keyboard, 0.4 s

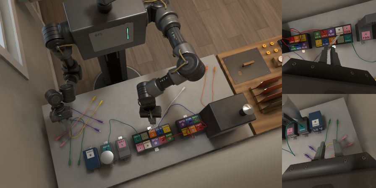R -389 1326 259, 21 76 -61, -95 0 -31, 26. L 96 1277 284, 19 92 -35, -97 22 5, 11. Base. Camera 1489, 2 94 33, 100 -2 0

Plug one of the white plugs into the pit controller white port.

L> a22 f67 s78 k18 q3 j9 x11
